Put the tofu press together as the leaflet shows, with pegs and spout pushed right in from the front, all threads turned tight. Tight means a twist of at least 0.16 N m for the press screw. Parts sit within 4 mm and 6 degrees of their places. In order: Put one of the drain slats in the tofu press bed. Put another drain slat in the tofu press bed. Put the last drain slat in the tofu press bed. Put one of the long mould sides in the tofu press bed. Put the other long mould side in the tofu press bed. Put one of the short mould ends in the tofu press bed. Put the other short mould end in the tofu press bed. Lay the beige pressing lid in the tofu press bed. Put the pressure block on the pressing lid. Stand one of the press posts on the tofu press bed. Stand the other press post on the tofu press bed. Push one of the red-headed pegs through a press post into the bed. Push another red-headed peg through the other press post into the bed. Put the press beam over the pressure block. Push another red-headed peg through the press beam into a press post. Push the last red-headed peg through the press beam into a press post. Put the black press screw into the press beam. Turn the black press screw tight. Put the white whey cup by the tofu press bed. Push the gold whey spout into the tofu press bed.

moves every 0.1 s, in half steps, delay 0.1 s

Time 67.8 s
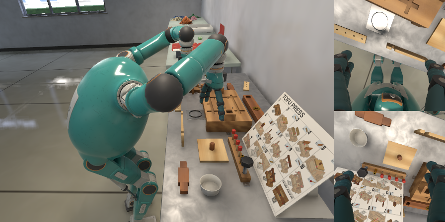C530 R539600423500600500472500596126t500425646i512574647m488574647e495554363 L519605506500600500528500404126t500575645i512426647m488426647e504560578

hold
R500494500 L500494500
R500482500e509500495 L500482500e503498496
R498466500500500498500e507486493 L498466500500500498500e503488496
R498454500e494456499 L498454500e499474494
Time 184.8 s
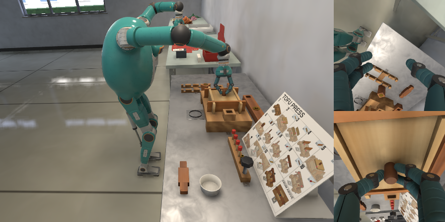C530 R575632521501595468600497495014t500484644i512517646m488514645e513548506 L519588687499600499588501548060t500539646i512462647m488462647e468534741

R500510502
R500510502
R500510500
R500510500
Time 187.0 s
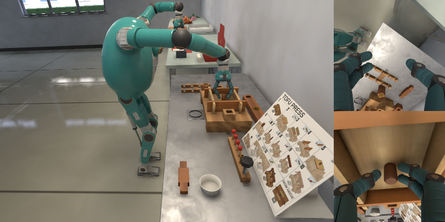C530 R575639521502595468600497496033t500475645i512525646m488525646e514552507 L519588687499600499588501548060t500539646i512462647m488462647e468534741

R500478498e498480498
R500456502
R498440514502494500500
R493438529504488503500t500496500i500504500m500504500
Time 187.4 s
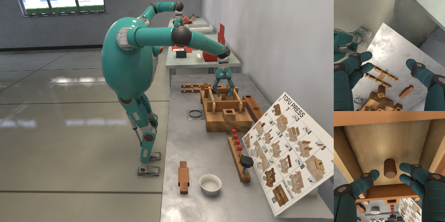C530 R575632521502595468600497496036t500473646i512526646m488526647e513546506 L519588687499600499588501548060t500539646i512462647m488462647e468534741

R487452555507480507500t500487500i500513500m500512500
R484470572509472510500t500487500i500513500m500513500
R484480585511468510500i500510500e509486520
R484486585511468508500e510488524
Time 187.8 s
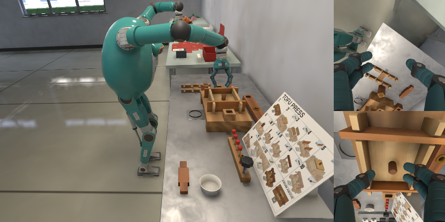C530 R572623535502596474599502514058t500462646i512537646m488537647e514542508 L519588687499600500588501548060t500539646i512462647m488462647e468534741

R482496586511468508500
R482504584511468508500t500499500
R480514586513468508500
R484516586513468506500
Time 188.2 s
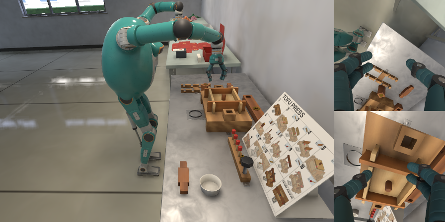C530 R568623554501598482592506538063t500459646i512540646m488539647e517543514 L519588687499600500588501548060t500539646i512462647m488462647e468534741

R482520584512468504500e517514533
R482524584512468504500e516514537
R482526584512466504500
R484528583512466502500
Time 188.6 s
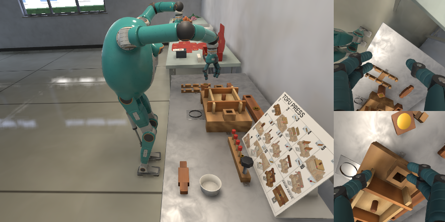C530 R565628573501600491580505560063t500459646i512540646m488539647e521547522 L519588687499600500588501548060t500539646i512462647m488462647e467534741

R483534576512470502500
R487536569510474502500
R490542545506482501500
R496542522504492499500
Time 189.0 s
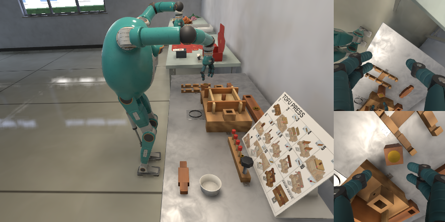C530 R561635589500600499565501576063t500459646i512540646m488539647e523554530 L519588687499600500588501548060t500539646i512462647m488462647e468534741

R499528506
hold
R500500500500500500500
hold
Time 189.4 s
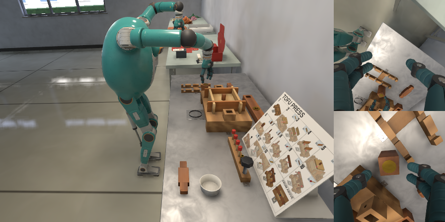C530 R561640591500600500563500578063t500459646i512540646m488539647e523557531 L519588687499600500588501548060t500539646i512462647m488462647e467534741

R500504500
R501518496500498500500e502504502
R503534494500496500500e501514504
R502544498500496500500e501524506
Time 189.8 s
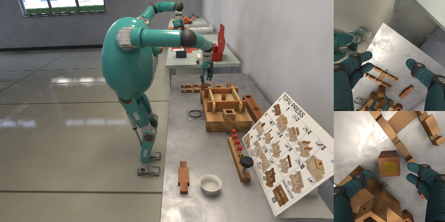C530 R561644590500600500562500579063t500459646i512540646m488539647e524558531 L519588687499600499588501548060t500539646i512462647m488462647e468534741

R500546500e501528508
R500538498e499524506
R500526500e499516504
R500514500e499508504
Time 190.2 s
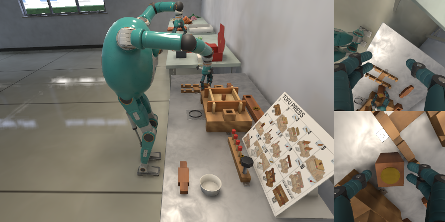C530 R561652590500600500561500579063t500459646i512540646m488539647e524563533 L519588687499600500588501548060t500539646i512462647m488462647e467534741

R500506500
hold
Rt500504500i500496500m500496500
Rt500512500i500488500m500488500
Rt500512500i500488500m500488500
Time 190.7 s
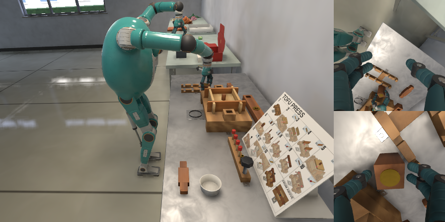C530 R561653590500600500561500579059t500461646i512538646m488538647e523564533 L519588687499600499588501548060t500539646i512462647m488462647e468534741

Rt500511500i500488500m500489500
Rt500505499i500497499m500496499
Rt500513496i500492498m500491497
Rt500522492i500485495m500484495
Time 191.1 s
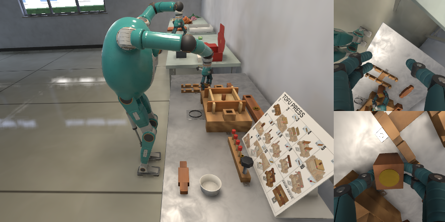C530 R561653590500600500561500579042t500470646i512529647m488529647e523564533 L519588687499600499588501548060t500539646i512462647m488462647e468534741

Rt500522492i500483495m500483495
Rt500524492i500481495m500480495
Rt500523492
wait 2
R500478500
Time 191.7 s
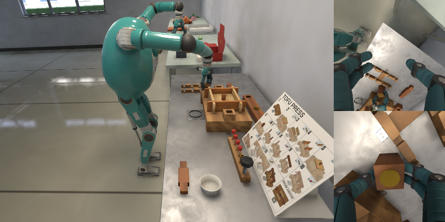C530 R561653590500600500561500579040t500472645i512529646m488529647e523564533 L519588687499600499588501548060t500539646i512462647m488462647e468534741

R501452496500502500500
R503428480500510500500
R506416466500520500500
R510410453500526502500e489440456
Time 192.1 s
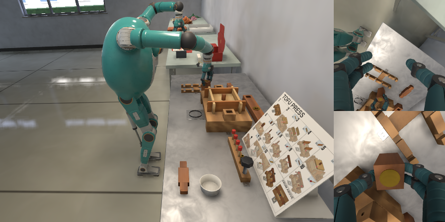C530 R562641587501600500565500576040t500472645i512529646m488529647e523555527 L519588687499600499588501548060t500539646i512462647m488462647e467534741

R511412447500530502500e485442455
R511416443500532502500e479450454
R512416439500532500500e475452455
R513424435500534500500e475458457
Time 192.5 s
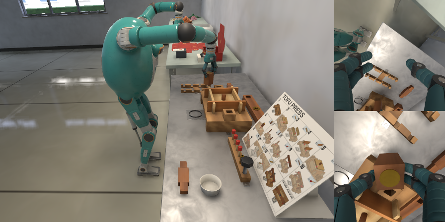C530 R564622575500600500581500558040t500472645i512529646m488529647e518543517 L519587687499600499588501548060t500539646i512462647m488462647e467534741

R514436427500534502500e475468457
R520460418500532502500e475480457
R521484412500530500500
R520496404500530500500
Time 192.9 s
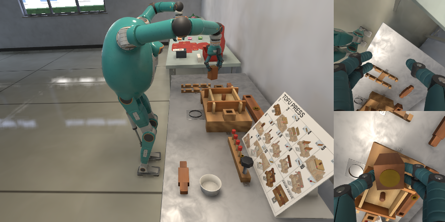C530 R568610559500600500593500536040t500472645i512529646m488529647e513539507 L519588687499600499588501548060t500539646i512462647m488462647e468534741

R521498400500532500500
R521500400500532500500
R523500400498530500500e480500472
R522502406498528500500e483500479
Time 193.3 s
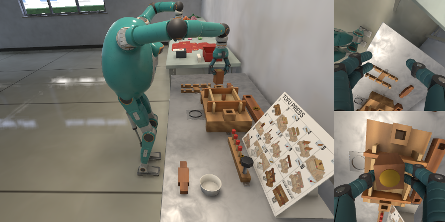C530 R572610536500600501599500513040t500472645i512529646m488529647e507540499 L519588687499600499588501548060t500539646i512462647m488462647e468534741

R520506418500526500500e488506484
R511520445500518500500
R507532473500508500500
R504522490
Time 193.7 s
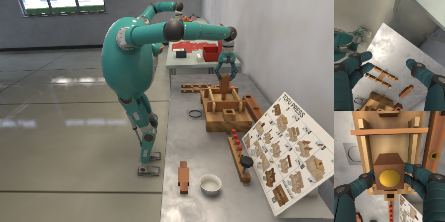C530 R575613521500600500600500497040t500472645i512529646m488529647e506542496 L519588687499600500588501548060t500539646i512462647m488462647e468534741

R500506498
hold
R500500500498502500500
hold
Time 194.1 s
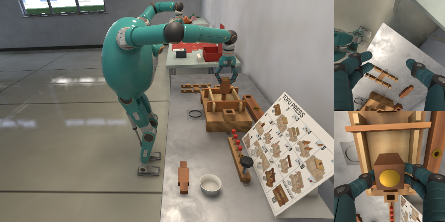C530 R575615521500600500600500496040t500472645i512529646m488529647e506543496 L519588687499600499588501548060t500539646i512462647m488462647e468534741

R500500500500500500500
hold
R500504500
R500508500498500498500
